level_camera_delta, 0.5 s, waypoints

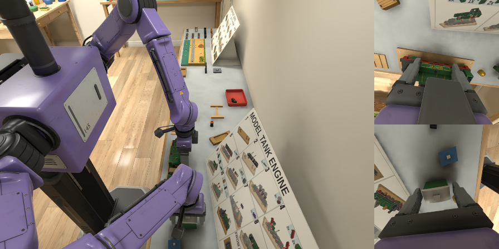R -20 659 269, 0 100 0, -100 0 5, 76. L -25 632 500, 0 100 0, -6 0 -100, 79. Base. Camera 701, -2 69 73, 100 3 0

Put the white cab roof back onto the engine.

R500499500500500500472 L500498500500500500515 B500500500
